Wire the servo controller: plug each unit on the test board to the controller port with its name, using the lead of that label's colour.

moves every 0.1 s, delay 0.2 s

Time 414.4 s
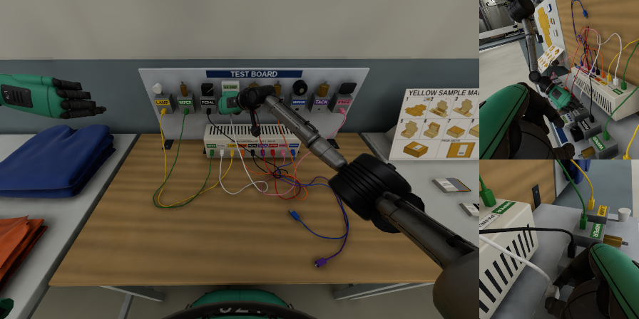C547 R492590402504561579400506500002t517535623i516559625m507545563r490543556l478542551e558567297 L411555345526549583406493534012t516472624i515435626m506457574r490460566l479461559e372530234 E500543

R505502508
R505499507
hold
R505502507
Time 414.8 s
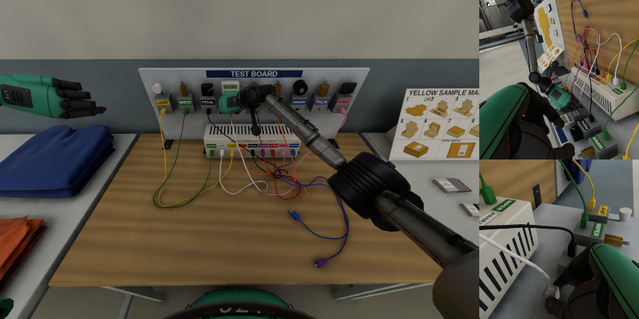C547 R492590403504560580400507499002t517535623i516559625m507545563r490543556l478542551e558566297 L411555345526549583406493534012t516472624i515435626m506457574r490460566l479461559e372530233 E500543

hold
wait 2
R503501504t502525489i505474488
R501500501501500499500t500509497i501491497
R501500501t500499500i500501500
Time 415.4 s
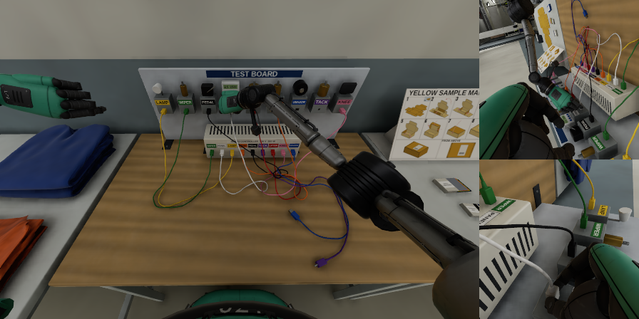C547 R492590403504560580400507500002t517535623i516559625m507545563r490543556l478542551e558566297 L411555345526549583406493534012t516472624i515435626m506457574r490460566l479461559e373530233 E500543

R501500501500500500500t500499500i500501500
Rt500499500i500501500
R501498500t500498500i500501500
R501493494t500497500i500503500
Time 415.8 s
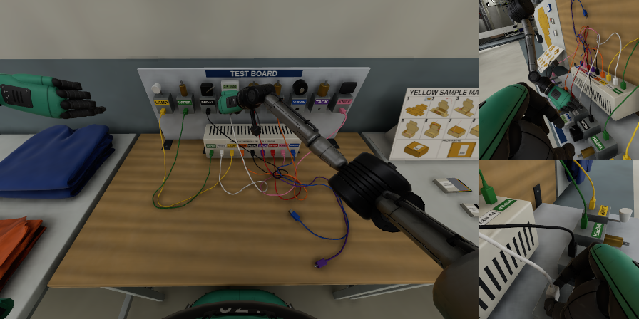C547 R491590402504560580400507499005t517533624i516562625m507545563r490543556l478542551e558566296 L411555345526550583406493534012t516472624i515435626m506457574r490460566l479461559e372530233 E500543

R501486487
R500484480t500498500m500500501
R500485475t499498500m500501504r500500503l500500503
R500487467m500498507r500498506l501498505
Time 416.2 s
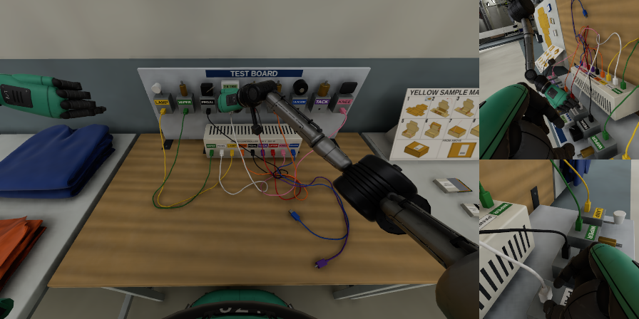C547 R492586398504560580400507499010t517530624i516565625m507545563r490543556l478542551e561567295 L411555345526550583406493534012t516472624i515435626m506457574r490460566l479461559e372530233 E500543

R499490458t498498501m500499504r500496505l500499503
R499490452m500497505r500498505l501498504
R499490450i499500500m500499504r500499504l500499504
R499491455500500499500r500501503l501499503
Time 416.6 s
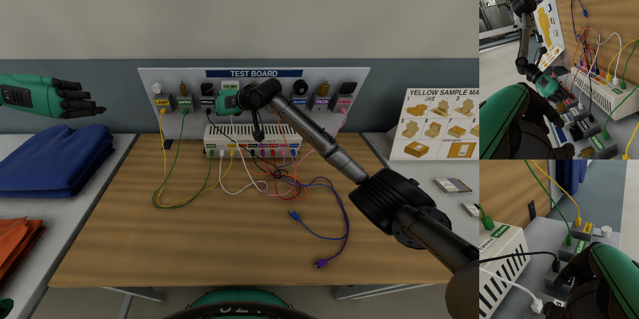C547 R491581383503560580400507499012t516528624i516565625m507544569r490540562l478540555e569572291 L411555345526550583406493534012t516472624i515435626m506457574r490460566l479461559e372530233 E500543

R499493464r500500502l500500502
R500496480m500501502
hold
R500500500
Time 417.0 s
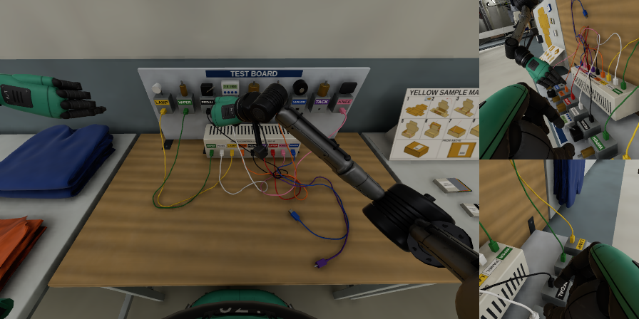C547 R491577365504559580400508499012t515527625i515565625m507543572r490540566l479539559e576577286 L411555345526550583406493534012t516472624i515435626m506457574r490460566l479461559e372530233 E500543

hold
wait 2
R499500500
R499500500
hold
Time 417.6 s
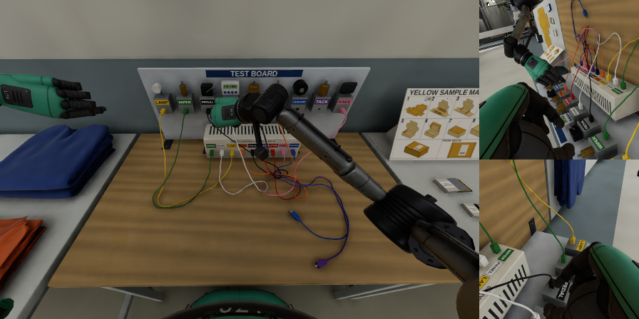C547 R491577365504560580400508499012t515527625i515565625m507543574r490540566l478539559e577577286 L411555345526550583406493534012t516472624i515435626m506457574r490460566l479461559e372530233 E500543

hold
B500498500
B498489500
B496477500
B494466500
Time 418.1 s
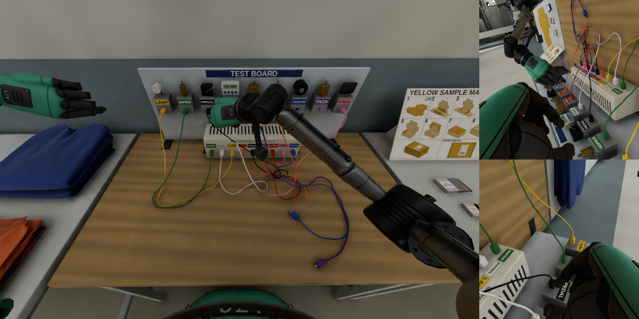C547 R491577365504560580400508499012t515527625i515565625m507543574r490540566l478539559e577577286 L411555345526550583406493534012t516472624i515435626m506457574r490460566l479461559e373530233 E500543

B493457500
B492451500
B492449499
B492450499
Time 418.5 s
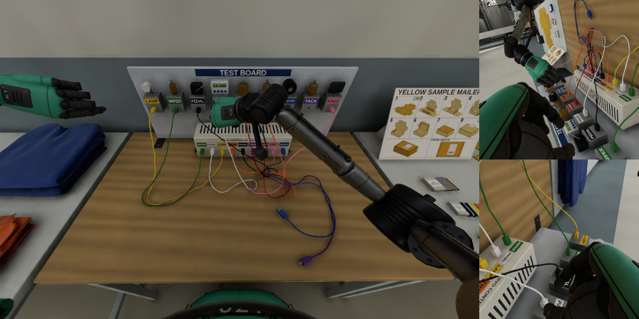C547 R491577365504560580400508499012t515527625i515565625m507543574r490540566l478539559e577577286 L411556345527550583406494534012t516472624i515435626m506457574r490460566l479461559e373530233 E500543

B493453500
B494460500
B495469500
B496480500
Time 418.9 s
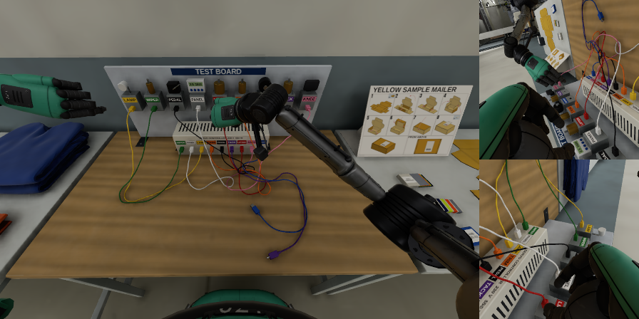C547 R491577365504560580400508499012t515527625i515565625m507543574r490540566l478539559e576577286 L410555345526550583406493534012t516472624i515435626m506457574r490460566l479461559e372530233 E500543

hold
R495500500
hold
hold
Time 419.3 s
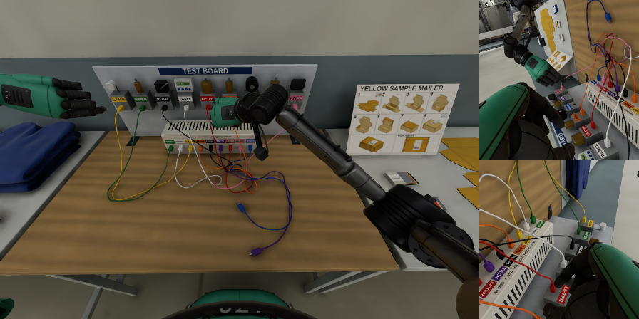C547 R491577365504560580400507499012t515527625i515565625m507543574r490540566l478539559e575577286 L410555345526550583406493534012t516472624i515435626m506457574r490460566l479461559e371530233 E500543

hold
hold
hold
hold
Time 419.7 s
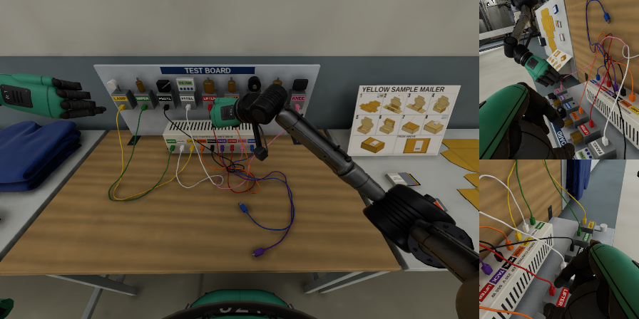C547 R491577365504560580400508499012t515527625i515565625m507543574r490540566l478539559e577577286 L411556345526550583406493534012t516472624i515435626m506457574r490460566l479461559e373530233 E500543

hold
hold
R504503492500495500500t500498500i500502500
R507507484500489500500
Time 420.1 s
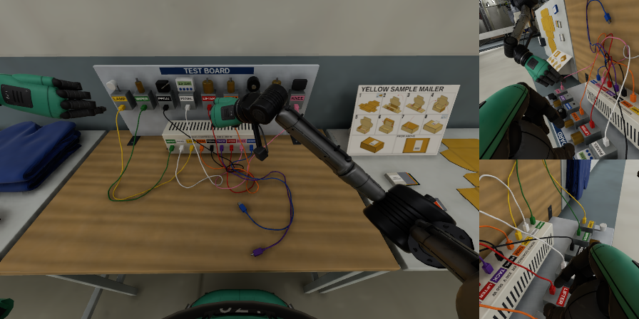C547 R491577365504560580400508499012t515527625i515565625m507543574r490540566l478539559e577577286 L411555345526550583406493534012t516472624i515435626m506457574r490460566l479461559e373530233 E500543

R509510479500485500500i500502500
R510512476500483500500
R511513475500482500500
R511513475499481500500
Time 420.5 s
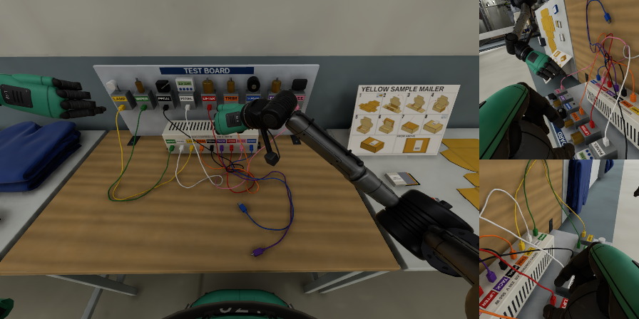C547 R493580359493560580401508486015t515526625i515567625m507543574r490540566l478539559e583578282 L410555345526550583406493534012t516472624i515435626m506457574r490460566l479461559e372530233 E500543

R511513475499481500500
R511513475500481500500
R511513475500481500500
R511513475499481500500
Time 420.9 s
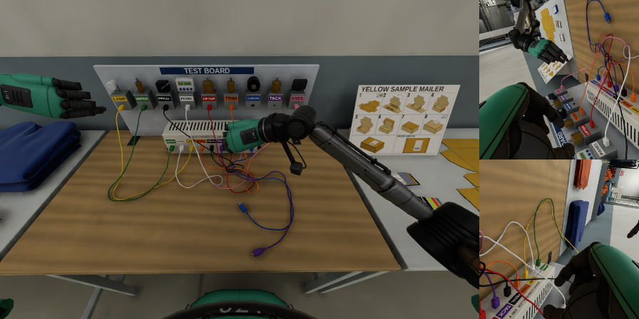C547 R496585349475560576408508463015t515526625i515568625m507543574r490540566l478539559e594577276 L411555345526550583406493534012t516472624i515435626m506457574r490460566l479461559e372530233 E500543

R511513475499481500500
R510513476499481500500
R510514476499481500500
R510513476500481500500
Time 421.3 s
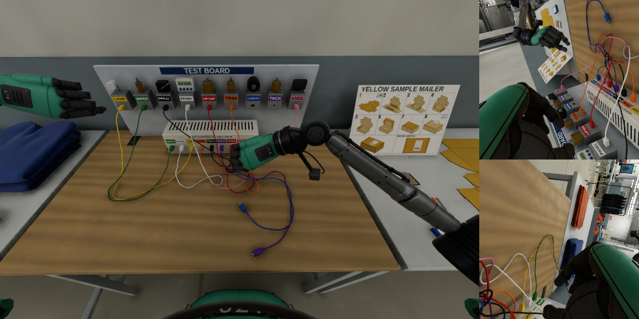C547 R501591337453560565424509436015t515526625i515568625m507543574r490540566l478539559e601577270 L411555345526550583406493534012t516472624i515435626m506457574r490460566l479461559e372530233 E500543

R510513476500482500500
R510513476499482499500
R510513476499481499500
R510513476499481500500
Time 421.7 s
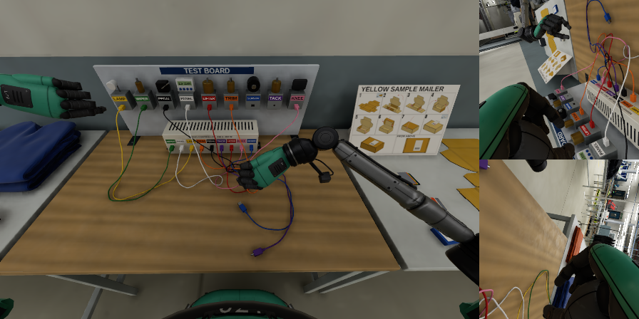C547 R504597326437560549444509418015t515526625i515568625m507543574r490540566l478539559e604577266 L411555345526550583406493534012t516472624i515435626m506457574r490460566l479461559e372530233 E500543

R510513476499481500500
R509513476499481499500
R509513476500482499500
R509513477500482500500
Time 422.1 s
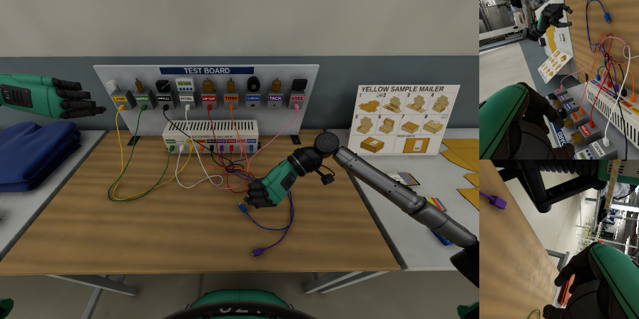C547 R508603314426561529469508405015t515526625i515568625m507543574r490540566l478539559e605578264 L411555345526550583406493534012t516472624i515435626m506457574r490460566l479461559e372530233 E500543

R509513477499481500500
R508513477499481499500
R508513476499482499500
R508513477500482500500
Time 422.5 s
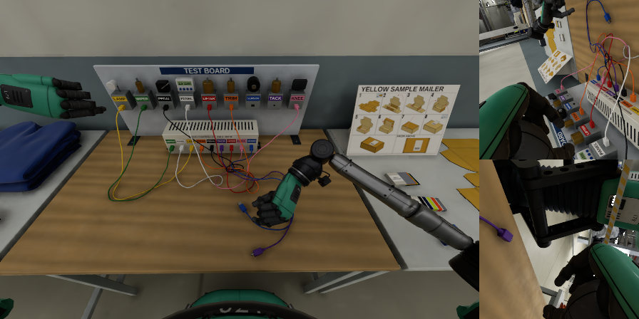C547 R512609303421561508496508400015t515526625i515568625m507543574r490540566l478539559e604579264 L411555345526550583406493534012t516472624i515435626m506457574r490460566l479461559e372530233 E500543

R508514478500482500500
R507514481499484499500
R504519486499489499500
R502524491500493499500e497503500
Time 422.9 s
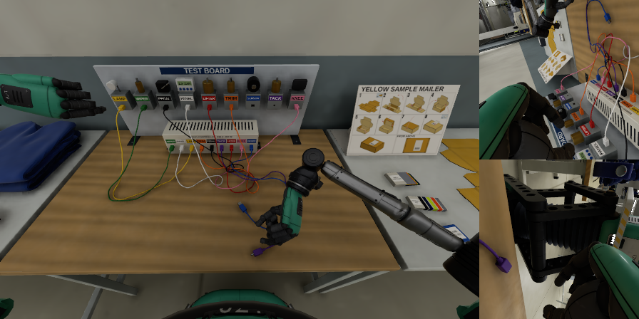C547 R516615292422561486523508403015t515526625i515568625m507543574r490540566l478539559e602580264 L411555345526550583406493534012t516472624i515435626m506457574r490460566l479461559e372530233 E500543

R501525495
R501523499
R501515499
R500505500
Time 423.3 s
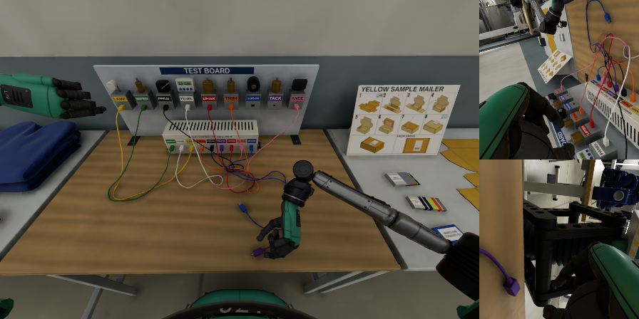C547 R517624287425562477535507406015t515526625i515568625m507543574r490540566l478539559e601582264 L411555345526550583406493534012t516472624i515435626m506457574r490460566l479461559e372530233 E500543

R500500500
hold
hold
hold
hold
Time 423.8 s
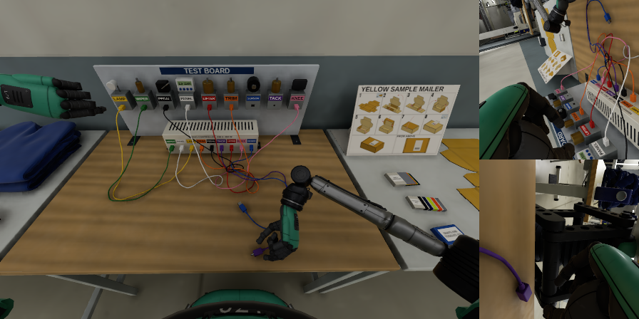C547 R517628287425562477535507406015t515526625i515568625m507543574r490540566l478539559e600583264 L411555345526550583406493534012t516472624i515435626m506457574r490460566l479461559e372530233 E500543

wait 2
R502506504500500501500
R502512508500500502500e493507499
R500515507500500502500e477527485
R499512504e463541471
R500506500e471530477
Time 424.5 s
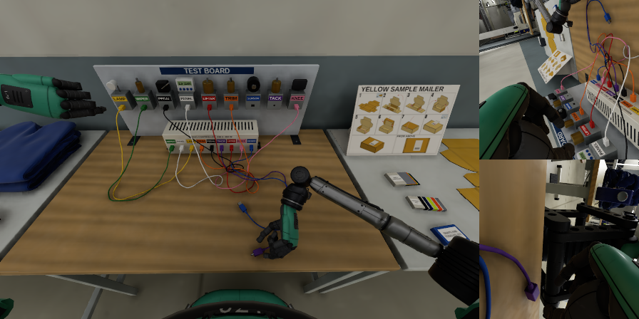C547 R518632290424561477535508407015t515526625i515568625m507543574r490540566l478539559e598584264 L411555345526550583406493534012t516472624i515435626m506457574r490460566l479461559e372530233 E500543

R500502499500501499500
hold
hold
R504488501e507494504
